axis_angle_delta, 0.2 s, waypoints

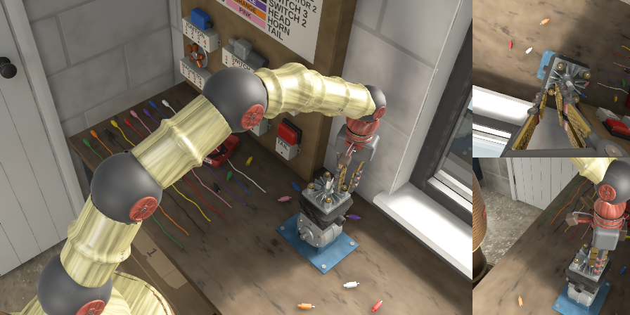R 621 -411 258, 1 0 -100, 16 99 0, 20. Base. Camera -320 -410 1306, 65 21 -73, 32 -95 2

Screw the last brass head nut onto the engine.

position: 0.0 0.0 0.0; rotation: 0.00 -0.01 1.00 28.5
base: 0.0 0.0 0.0
